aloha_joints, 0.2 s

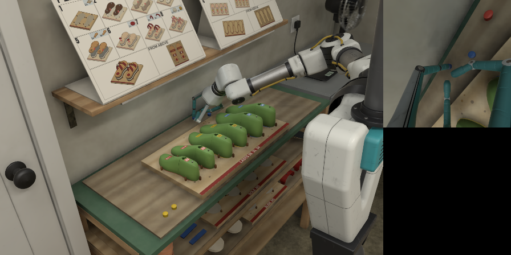R joints 85 57 -108 96 43 -41 -116, 765 -354 23, 63 1 -78, -78 -1 -63, 9, tips 0 1 199, 14 8 146, -14 8 146. Torso joints 318. Base. Camera -147 606 785, 59 -61 -53, -74 -67 -5
[1.486, 1.003, -1.879, 1.674, 0.758, -0.715, -2.020, 0.05, 0.000, 0.001, 0.199, 0.014, 0.008, 0.146, -0.014, 0.008, 0.146, 0.318, 0.000, 0.000, 0.000]

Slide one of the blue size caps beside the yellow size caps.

[1.476, 0.998, -1.879, 1.666, 0.748, -0.708, -2.012, 0.05, 0.000, 0.001, 0.199, 0.014, 0.008, 0.146, -0.014, 0.008, 0.146, 0.318, 0.000, 0.000, 0.000]
